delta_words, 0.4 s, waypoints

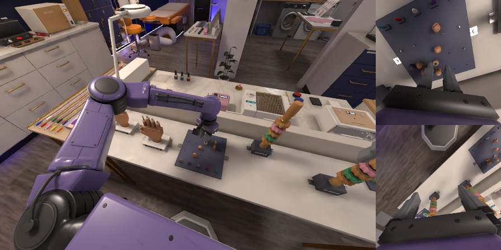R 373 223 75, 0 100 0, -65 0 76, 94. L 85 541 378, 0 100 0, -66 0 75, 27. Base. Camera 618, 0 76 65, 100 0 0

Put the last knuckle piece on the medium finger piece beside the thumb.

R left 1 L right 10 down 48 ccw 1 B500500500
